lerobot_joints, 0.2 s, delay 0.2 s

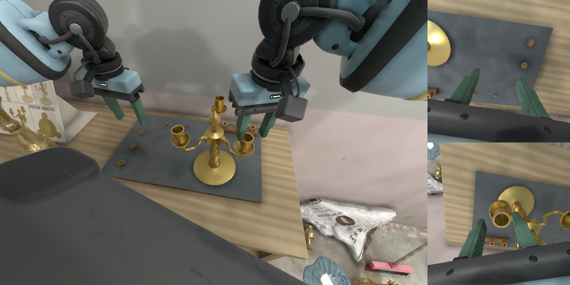R joints 131 6 -86 92 -73 91 -131, 416 63 253, 1 6 -100, -63 78 4, 42. L joints 126 79 -85 125 -78 103 -123, 372 375 213, 0 0 -100, -17 99 0, 60. Torso joints 431. Base. Head 26 50. Camera 170 34 497, 58 28 -76, 43 -90 0
{"right_j1.pos": 131.1, "right_j2.pos": 5.5, "right_j3.pos": -86.1, "right_j4.pos": 92.1, "right_j5.pos": -72.9, "right_j6.pos": 91.2, "right_j7.pos": -130.8, "right_grip.pos": 38, "left_j1.pos": 126.3, "left_j2.pos": 78.9, "left_j3.pos": -85.1, "left_j4.pos": 124.5, "left_j5.pos": -78.2, "left_j6.pos": 102.7, "left_j7.pos": -123.4, "left_grip.pos": 54, "t1.pos": 431.4, "forward.pos": 0.0, "left.pos": 0.0, "turn_left.pos": 0.0, "pan.pos": 25.7, "tilt.pos": 49.8}

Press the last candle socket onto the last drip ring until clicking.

{"right_j1.pos": 136.4, "right_j2.pos": 15.0, "right_j3.pos": -82.6, "right_j4.pos": 101.0, "right_j5.pos": -65.8, "right_j6.pos": 96.8, "right_j7.pos": -129.6, "right_grip.pos": 54, "left_j1.pos": 126.4, "left_j2.pos": 78.9, "left_j3.pos": -85.1, "left_j4.pos": 124.5, "left_j5.pos": -78.2, "left_j6.pos": 102.7, "left_j7.pos": -123.4, "left_grip.pos": 54, "t1.pos": 430.8, "forward.pos": 0.2, "left.pos": -0.1, "turn_left.pos": 0.0, "pan.pos": 25.7, "tilt.pos": 49.8}
